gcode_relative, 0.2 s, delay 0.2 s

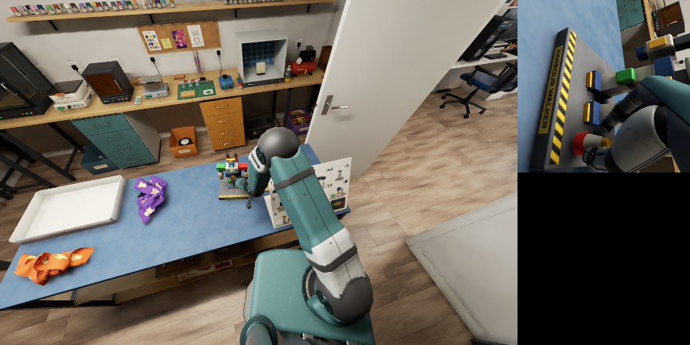R 501 315 866, 37 -17 -91, 43 90 1, 7, tips 15 30 124, 16 59 126, 7 44 67. Base. Head 7 53. Camera 13 183 1686, 59 8 -80, 13 -99 0

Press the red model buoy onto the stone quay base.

G91 G1 X0.1 Y0.8 Z-2.5 A0.0 B0.0 C0.0 S0.0
M100 (thumb) 1.7 0.0 0.1
